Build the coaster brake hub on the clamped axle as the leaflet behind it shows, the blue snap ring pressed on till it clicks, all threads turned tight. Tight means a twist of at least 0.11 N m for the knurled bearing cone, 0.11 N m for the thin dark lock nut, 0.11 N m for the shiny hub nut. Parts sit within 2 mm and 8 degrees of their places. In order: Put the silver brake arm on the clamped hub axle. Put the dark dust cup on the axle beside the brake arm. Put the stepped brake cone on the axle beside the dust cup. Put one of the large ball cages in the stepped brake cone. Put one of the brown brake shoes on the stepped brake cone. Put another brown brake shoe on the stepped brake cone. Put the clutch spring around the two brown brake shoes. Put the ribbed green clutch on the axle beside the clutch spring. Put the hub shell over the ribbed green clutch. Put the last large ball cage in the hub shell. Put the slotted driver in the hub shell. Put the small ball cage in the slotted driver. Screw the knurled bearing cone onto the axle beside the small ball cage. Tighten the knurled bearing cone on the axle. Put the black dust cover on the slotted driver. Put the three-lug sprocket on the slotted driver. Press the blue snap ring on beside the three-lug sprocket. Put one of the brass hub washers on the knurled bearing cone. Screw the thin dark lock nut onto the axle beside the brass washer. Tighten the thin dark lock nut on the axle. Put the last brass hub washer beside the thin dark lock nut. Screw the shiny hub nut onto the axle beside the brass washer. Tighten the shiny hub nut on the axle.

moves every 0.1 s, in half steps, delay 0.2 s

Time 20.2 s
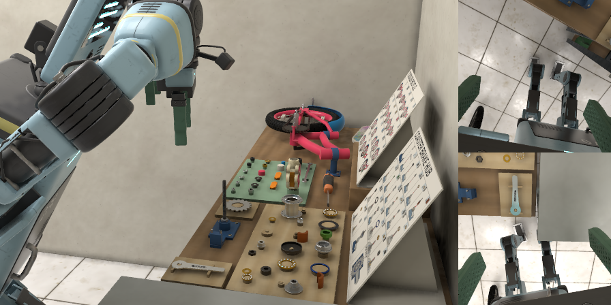C518 R480572495500600500502500400110e455541426 L456571571501600500502500400110e443545641

hold
B500501500
B501503499
B502506498
B502509497
B503512496
B503515495
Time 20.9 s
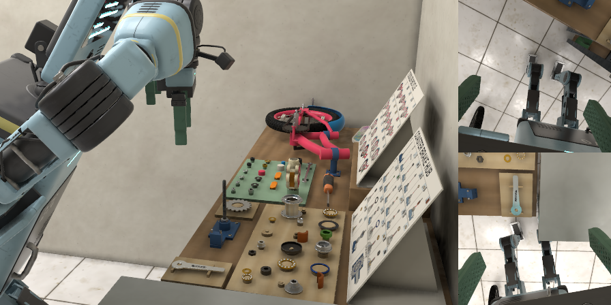C518 R480572496500600500502500400110e455541427 L457570572501600500502500400110e443545642

B504518494
B505521493
B506524492
B506526491
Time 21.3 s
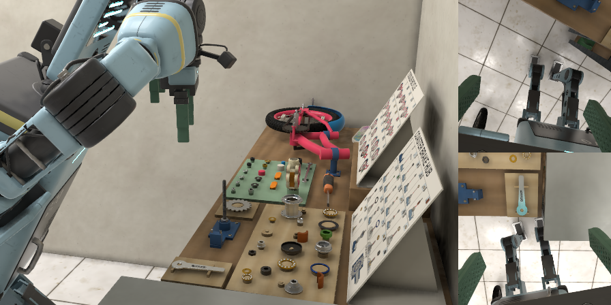C518 R481572502500600500500500400110e455541434 L459570578501600500500500400110e448545649

B507528491
B508530490
B508532489
B508533488
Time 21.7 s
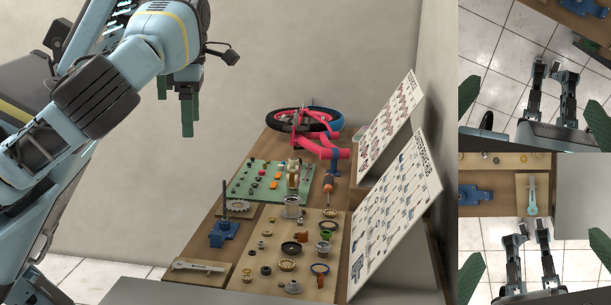C518 R483572509500600500498500400110e455541441 L462571586501600500498500400110e452545656

B509535488
B509537488
B509538488
B509539487
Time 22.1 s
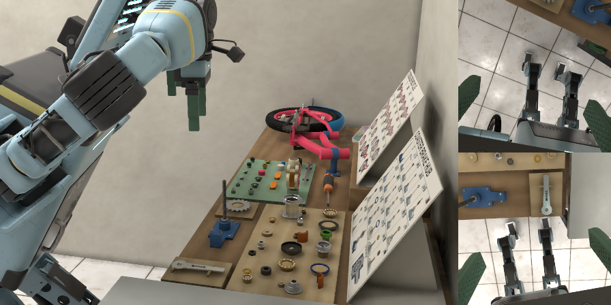C518 R486572520500600500494500400110e455541453 L468570597501600500495500400110e460545668

B510539486
B510540486
B510540487
B510540487
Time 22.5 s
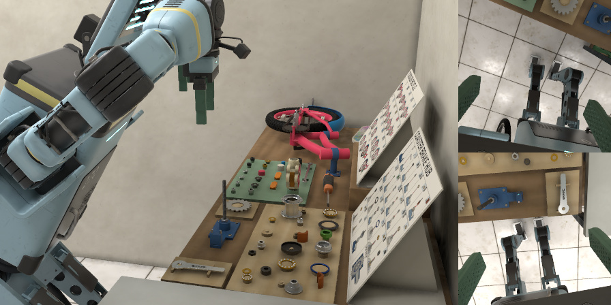C518 R490572532500600500490500400110e457541467 L475571610501600500491500400110e469545681

B510540487
B510539487
B510538487
B509537487
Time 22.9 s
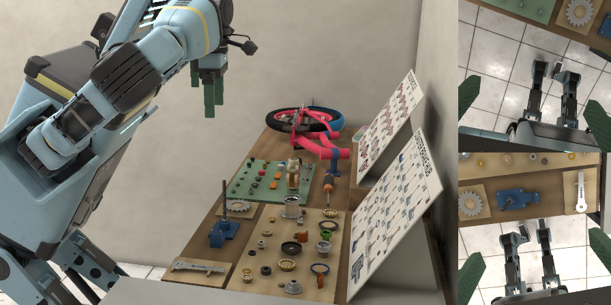C518 R494572545500600500486500401110e458541481 L482571624500600500487500401110e480545695

B509537487
B509535488
B508534489
B507532490
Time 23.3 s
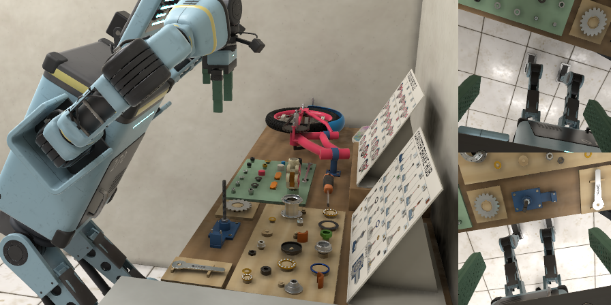C518 R499572558500600500482500402110e461541497 L491571637501600500483500402110e493545709

B507529490
B507527491
B506525491
B506523492
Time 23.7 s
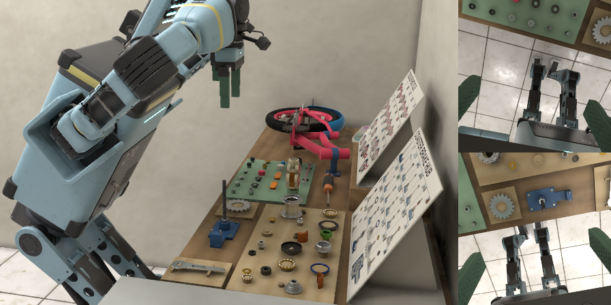C518 R503572568500600500479500402110e463541507 L497571647500600500480500402110e501545719

B505520493
B504517495
B503514496
B503511496
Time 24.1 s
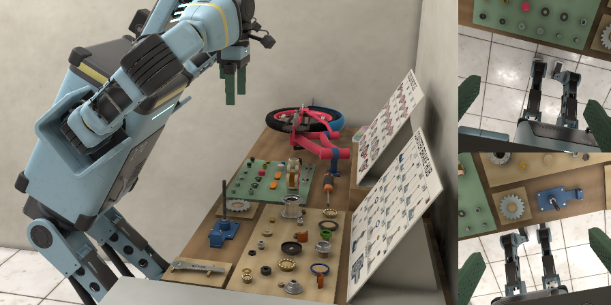C518 R506572574500600500477500403110e465541513 L502571653500600500478500403110e506545724

B502508497
B501505498
hold
hold
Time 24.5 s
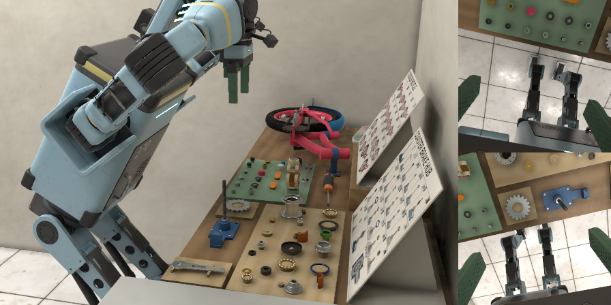C518 R508572577500600500476500403110e466541517 L505571656500600500477500403110e510545727

hold
hold
hold
R494512487500500500496
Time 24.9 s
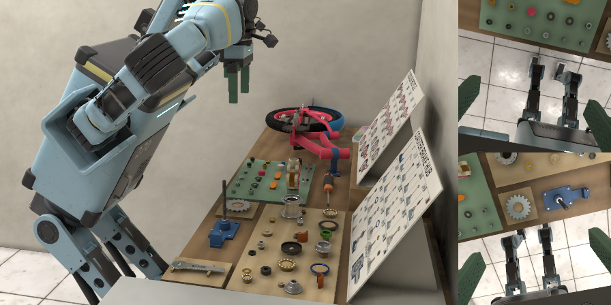C518 R508572577500600500476500403110e466541517 L505571657500600500476500403110e510545728

R484526470500500500488
R477544448
R469556433500500500491
R466566424e446548432
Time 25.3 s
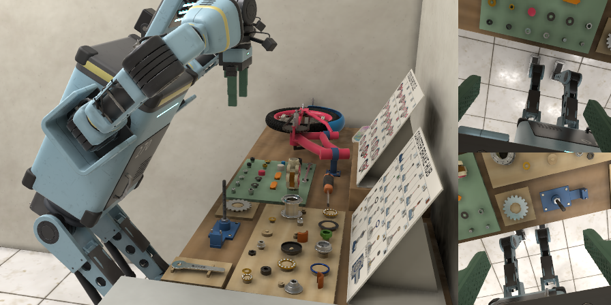C518 R506575573500600500476500403098e462545511 L505571657500600500476500403110e510545728

R464568421500500500491e439548436
R462568421
R462566423499498502491
R462568423
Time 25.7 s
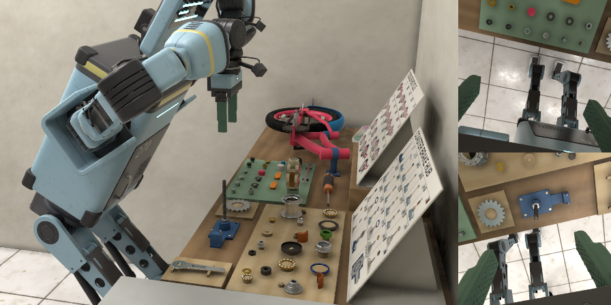C518 R499590557500600500476500403080e450556497 L505571657500600500476500403110e510545728

R464568421500500500491
R464568421e419554466
R462566421500500500491
R462566423
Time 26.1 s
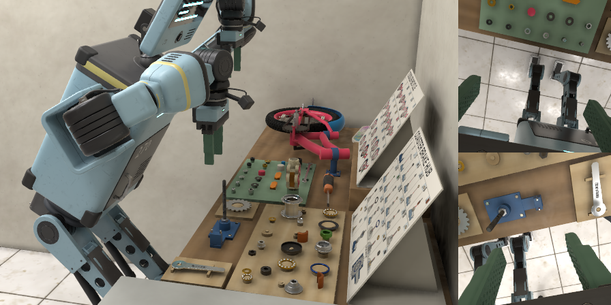C518 R491604540500600500476500403062e434569488 L505571657500600500476500403110e510545728

R462568421497500501491
R464570423
R467572426500500500492
R473580439
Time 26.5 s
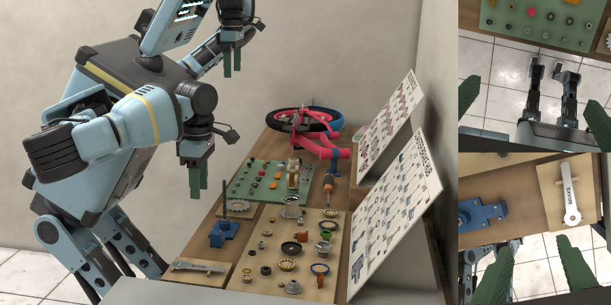C518 R483619523500600500476500403044e416581484 L505571657500600500476500403110e510545728

R479586455
R488574477
R496554492
R500530500
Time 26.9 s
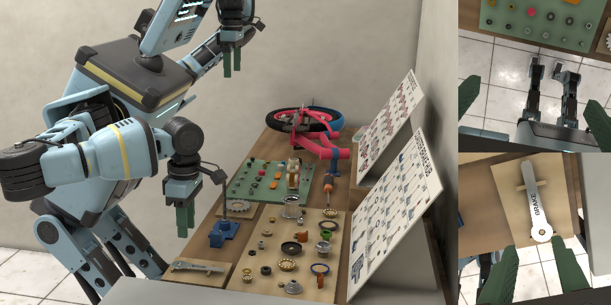C518 R478634512500600501476501403036e406587485 L505571657500600500476500403110e510545728

R500510500500500500497
R500500500
hold
hold
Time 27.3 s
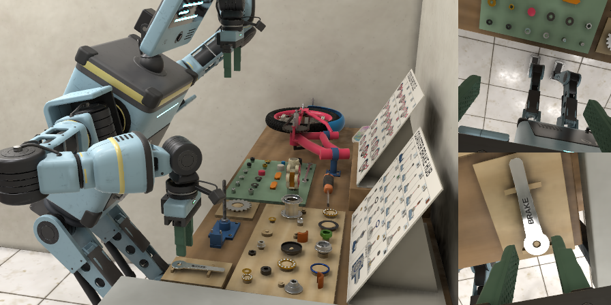C518 R478642511500600500477500403033e405588485 L505571657500600500476500403110e510545728

hold
R511518497498500499497
R523536495498500499494
R525542495
R520538496
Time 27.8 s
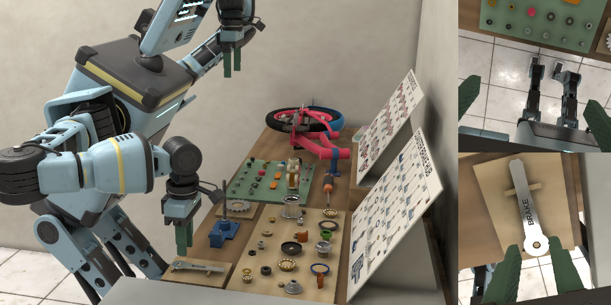C518 R478643511500600500477500403030e405588485 L505571657501600500476500403110e510545728

R511530497
R504520499
R500510500
hold
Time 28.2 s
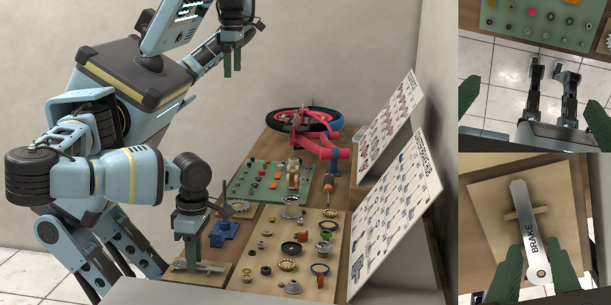C518 R483651510500600500477500403027e410588484 L505571657500600500476500403110e510545728

R500500500
R500500500500500500473
hold
hold
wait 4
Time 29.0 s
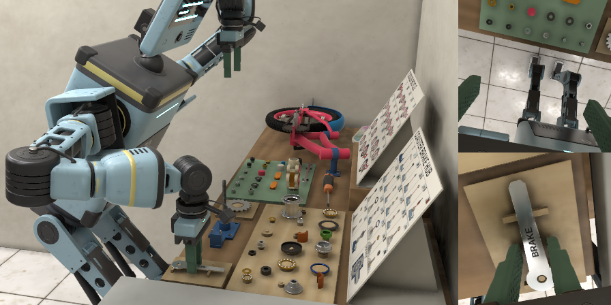C518 R483653510500600500476500403027e410588484 L505571657500600500476500403110e510545728

hold
hold
hold
R502476501
R503452505500504500500
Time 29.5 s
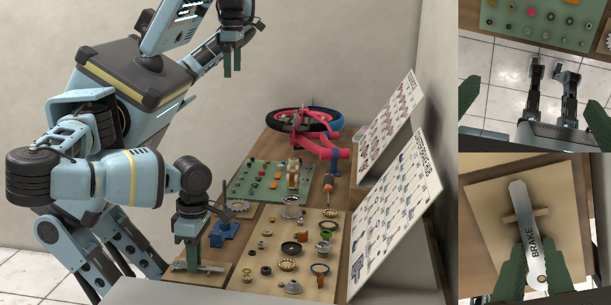C518 R483653510500600500477500403019e410588484 L505571657500600500476500403110e510545728

R508448521500520500500
R512456540500538500500e530482499 Le499500502
R518458554500552500500
R521456559500560500500
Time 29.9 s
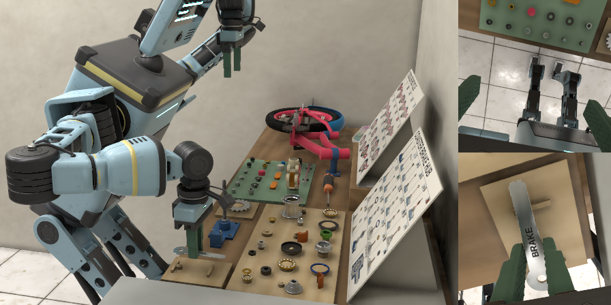C518 R484644513500600500467500406019e411587484 L505571657500600500476500403110e510545728

R522456564502562501500
R522456564502564501500
R522456564500564500500
R522458564500564500500e558462510
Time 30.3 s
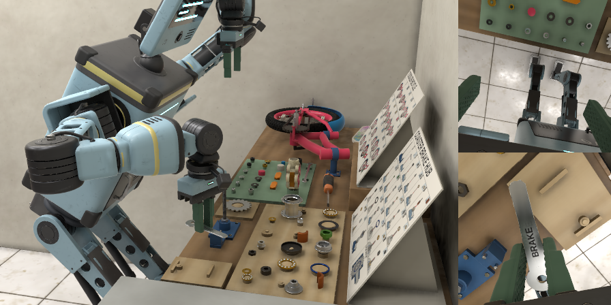C518 R488634526500600500430500429019e421582484 L505571657500600500476500403110e510545728

R522458564500564500500
R522456564500564500500
R522456564503564499500
R520458561503562499500
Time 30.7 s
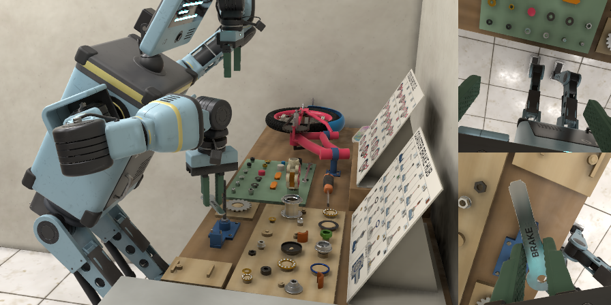C518 R493625539500600499405499469019e435575487 L505571657501600500476500403110e510545728

R516464554500554500500
R514476542500544500500e537468522
R509500524500532500500
R503518509500520500500
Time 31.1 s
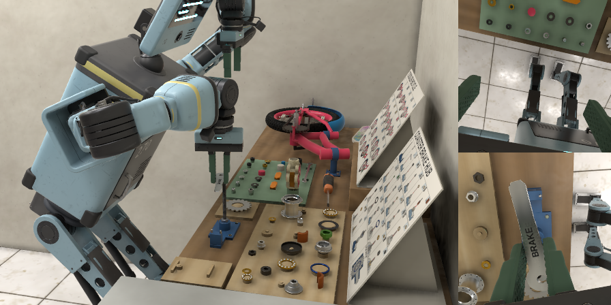C518 R497617553500600499401500514019e448566493 L505571657500600500476500403110e510545728

R500518500
R500508500501502498500
hold
R500500500500500500500
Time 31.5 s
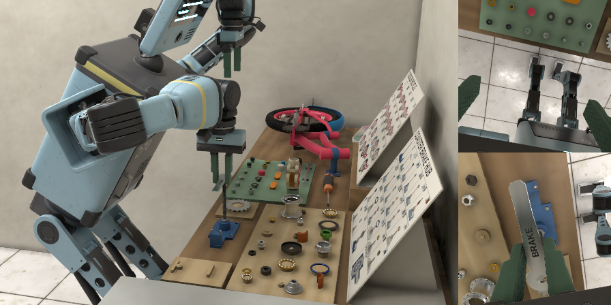C518 R497619554500600499403500523019e450566493 L505571657500600500476500403110e510545728

hold
R497498497
R496498494502500501500
hold
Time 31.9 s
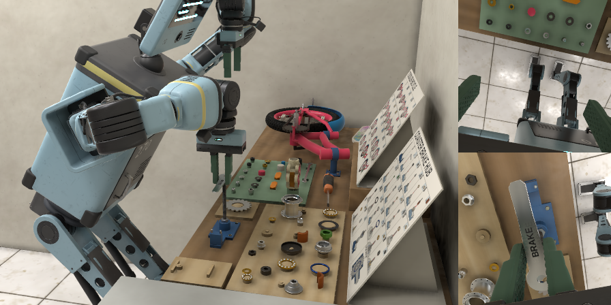C518 R497620554500600499403500523019e449567493 L505571657500600500476500403110e510545728

hold
R500500500
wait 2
R498506499
R497514501
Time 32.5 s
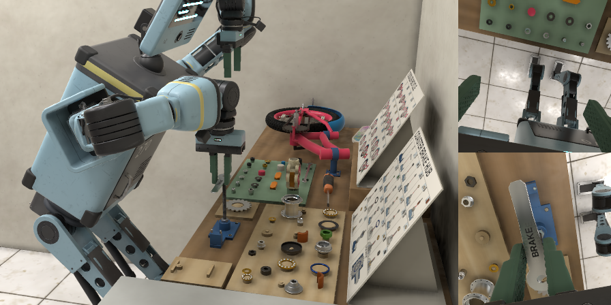C518 R497619553500600500403500523019e448567493 L505571657500600500476500403110e510545728

R497520501
R500524500
R500540500
R500558500
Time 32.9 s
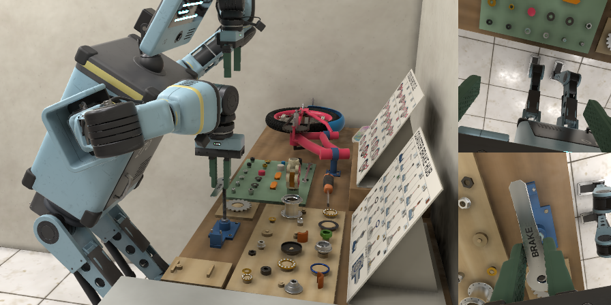C518 R496623553500600500403500523019e449569492 L505571657500600500476500403110e510545728

R498570499e505522497
R498572499
R500562500
R500548500
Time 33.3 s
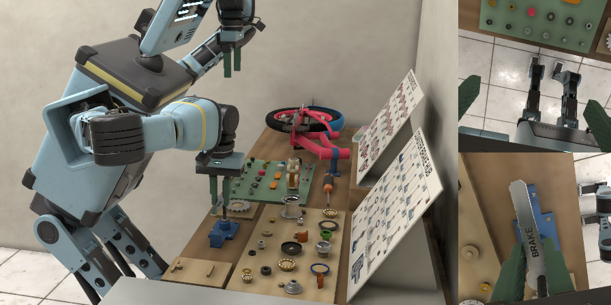C518 R496635553500600500403500523019e450573492 L505571657500600500476500403110e510545728

R500526500
hold
hold
hold
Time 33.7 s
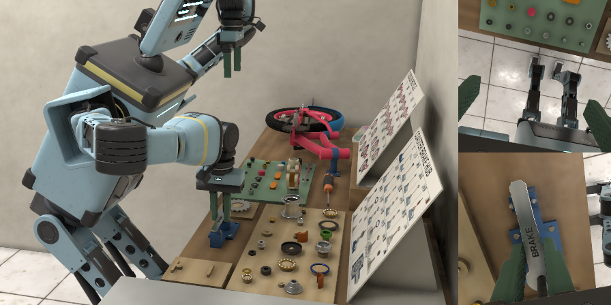C518 R496644553500600500403500523019e451577492 L505571657500600500476500403110e510545728

R500504500
R500510500500498500500
R500514500
R498514499
R498514499
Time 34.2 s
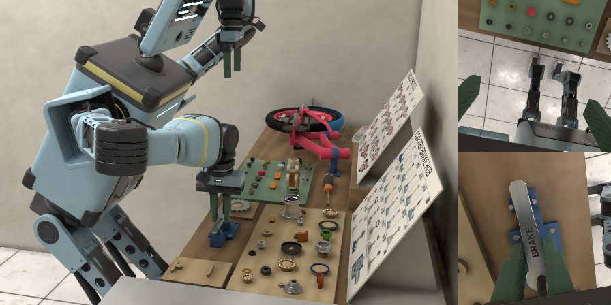C518 R497646553500600500403500522019e451578492 L505571657500600500476500403110e510545728

R498514499
hold
hold
R498504499499500502510
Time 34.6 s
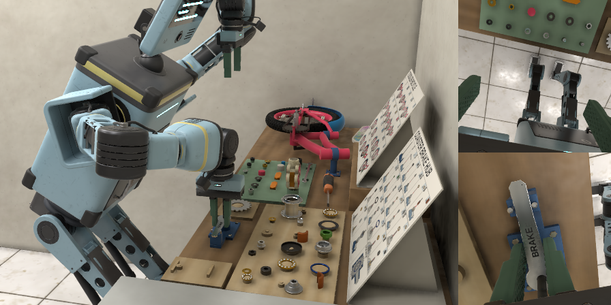C518 R497648553500600500403500523019e451579491 L505571657500600500476500403110e510545728

R498504499499500502509
hold
hold
R502496501
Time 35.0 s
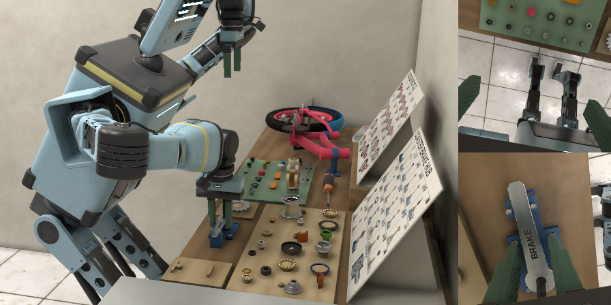C518 R496648553500600500403500523028e451579492 L505571657500600500476500403110e510545728

R502476501
R502454501
R503436499e491468501
R508430496500500500505e491466501
R523448486505502497500e488484498
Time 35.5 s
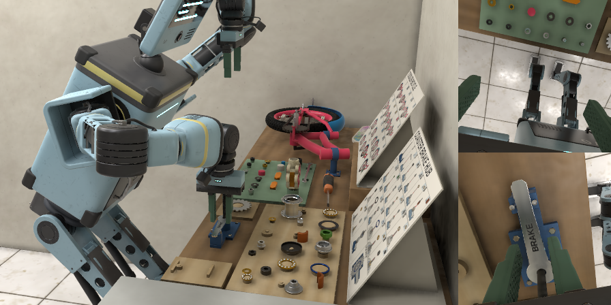C518 R497643553500600500403500523028e451577492 L505571657500600500476500403110e510545728

R541476477512504495508e483500493
R559506466518508495500e486516491
R576520459521510494507e496524494
R500500500500500500500
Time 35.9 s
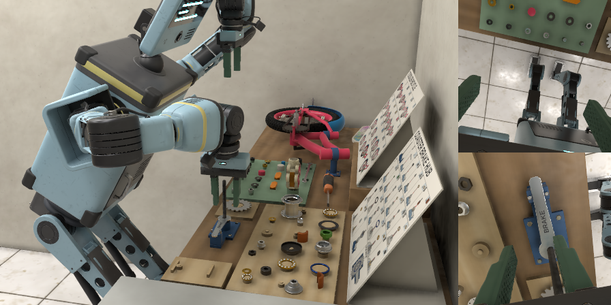C518 R503633550502600506403500525040e448574491 L505570657501600500476500403110e510545728

hold
hold
hold
hold
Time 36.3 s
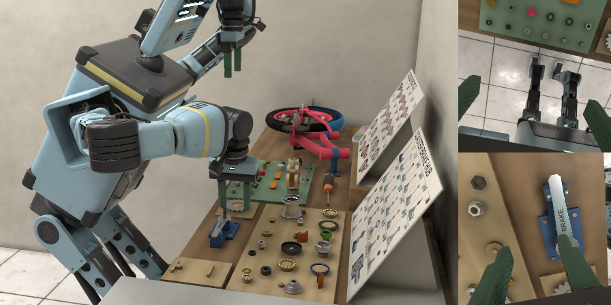C518 R505633549502600508403500525047e448575491 L505571657501600500476500403110e510545728

R500498500500500500517
R500480500 L501500503
R505464497 L505500504
R518476489504500499500 L513500506
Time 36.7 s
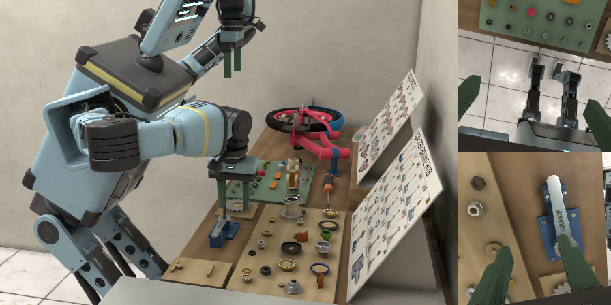C518 R505633548502600508403500526051e448575491 L505571657500600500476500403110e510545728

R535500482511500497500 L518500510
R557524468516500497500e504516499 L521500513
R574536459521500494500e510520501 L523500514
R584544453523500493500 L525500514
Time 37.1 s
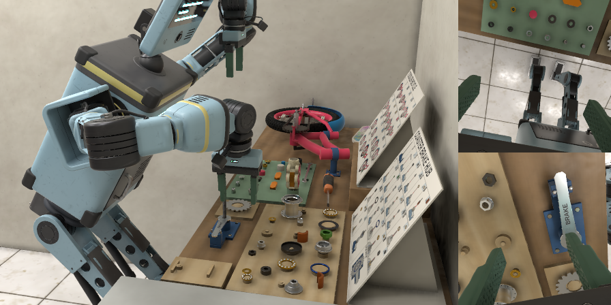C518 R509629547503599512403500526064e447575490 L507571658500600500476500403110e510546729

R587546452523500493500 L525500514
R585542452523500493500 L523500514
R579538456521500492500 L519500512
R562530465516500495500 L512500508
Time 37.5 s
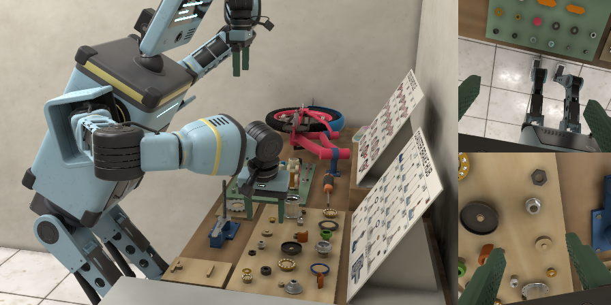C518 R526638537507596528403499525064e451580491 L512571661500600500476500403110e510549731

R541520477511500497500 L508500502
R520510490505500497500 L504500501
hold
hold
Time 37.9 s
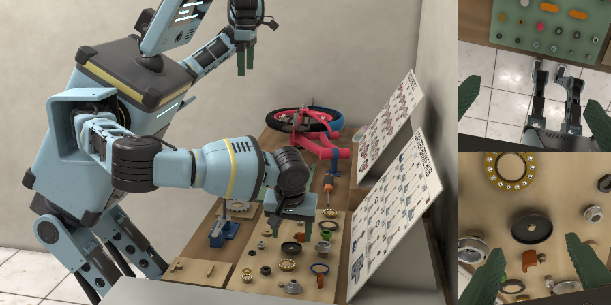C518 R539644530509591540403499525064e458586494 L515571663500600500476500403110e510550732

hold
R496514507500500500494
R492528512
R493532508501500498500
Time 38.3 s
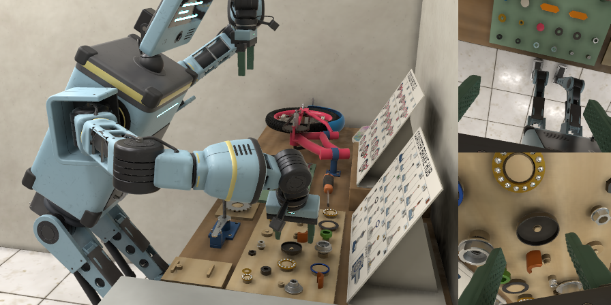C518 R540644530510591541403500525063e458587494 L515571663500600500476500403110e510550732

R497524503e496500499
R497514501e498496499
Re500500500
hold
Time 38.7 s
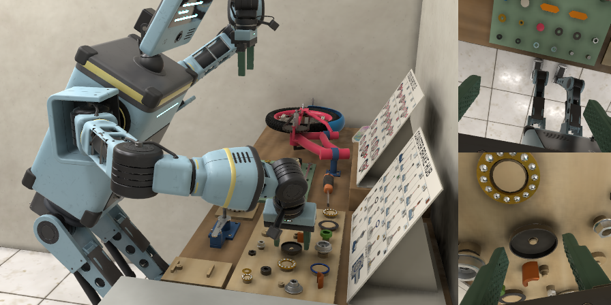C518 R538650531511591541403500525058e457588494 L515571663500600500476500403110e510550732

R500498500500500500460
R500500500500500500460
R500500500499500502460
R500500500499500502490
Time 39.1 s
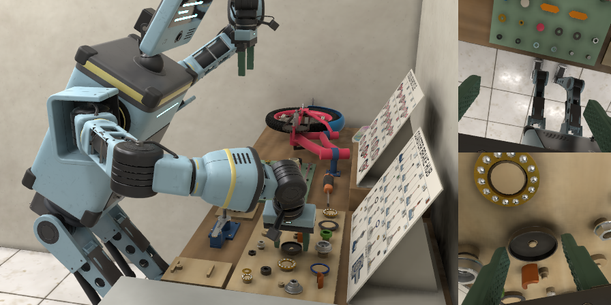C518 R538651531511591541403501525049e457588494 L515571663500600500476500403110e510550732

R500500500500500500490
R500500500500500500490
hold
hold
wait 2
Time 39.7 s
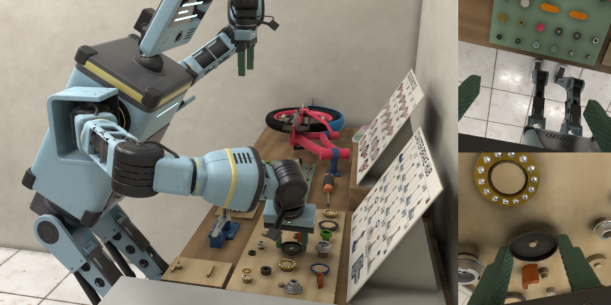C518 R539650531511591541403500525048e458588494 L515571663500600500476500403110e510550732

R499476502
R494452504
R477442518501504498500
R458446533500506500500
R443444547502506501500
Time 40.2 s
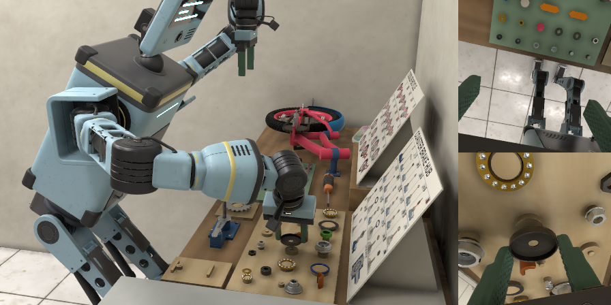C518 R536643533511591541404500526048e455585493 L515571663500600500476500403110e510550732

R434440555502508501500
R431438558502508501500e455474483
R429440559502508501500e456474488
R429440559502508501500e463474492
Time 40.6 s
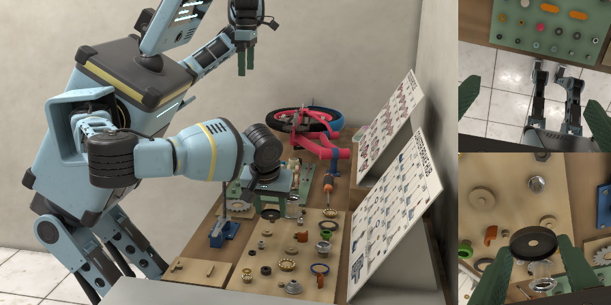C518 R525632542514591540405501531048e448582490 L515571663500600500476500403110e510550732

R429440559499508502500
R429440557499508502500
R434444555502508501500
R448462544502506501500
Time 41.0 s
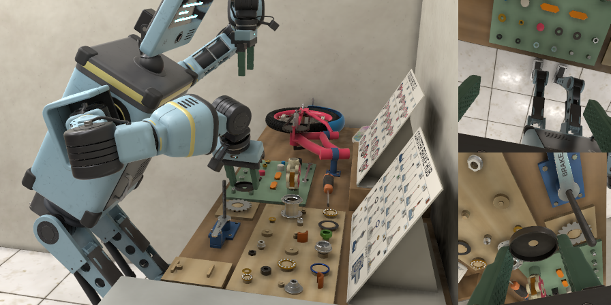C518 R508617556517591539407501538048e438575487 L515571663500600500476500403110e510550732

R463484530501504503500
R482514517501502503500
R494534506500502500500
R500528500
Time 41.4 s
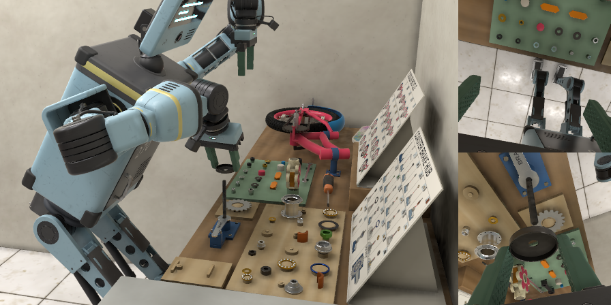C518 R499613563517591539409500541048e436574487 L515571663500600500476500403110e510550732

hold
R500500500
hold
R500502500
R501510498
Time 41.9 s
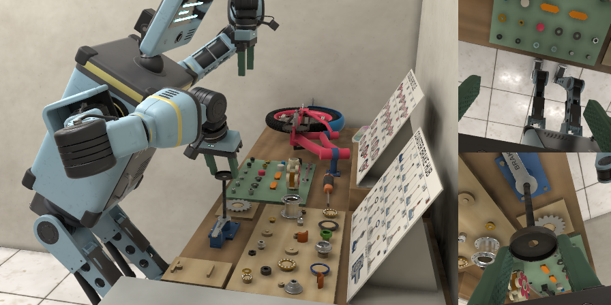C518 R499617563518591538409500542048e436576487 L515571663500600500476500403110e510550732

R499520496
R499534497e496506499
R498548499
R500566500
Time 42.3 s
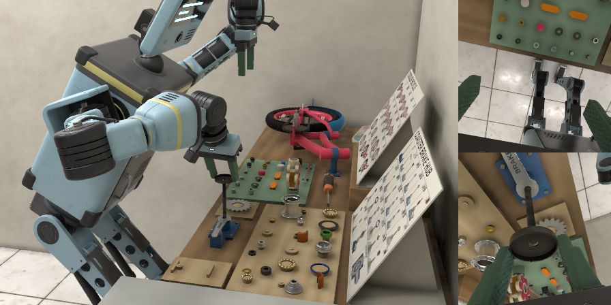C518 R499620563518591538409500542048e435577487 L515571663500600500476500403110e510550732

R500582500
R500582500
R500572500
R500550500
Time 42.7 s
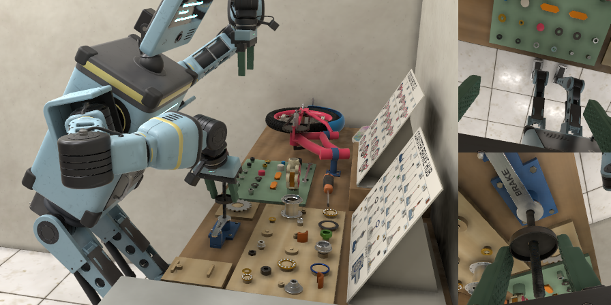C518 R499636563518591538409500542048e435581486 L515571663500600500476500403110e510550732

R498528499e502504501
R498512499
hold
hold
